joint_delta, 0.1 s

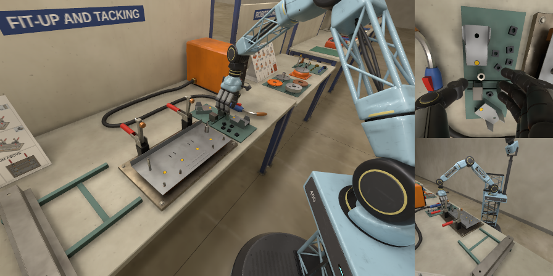R joints 72 45 14 88 -8 51 -111, 418 -646 896, 4 7 -100, 58 81 8, 67, tips 0 -46 176, 30 44 178, 0 44 178, -30 44 178. Torso joints 477. Base. Camera 472 284 1433, 4 -77 -64, -99 -10 5

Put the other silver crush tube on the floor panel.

R498507497505497485501501t500499500i500500500m500500500r500500500 B500500500
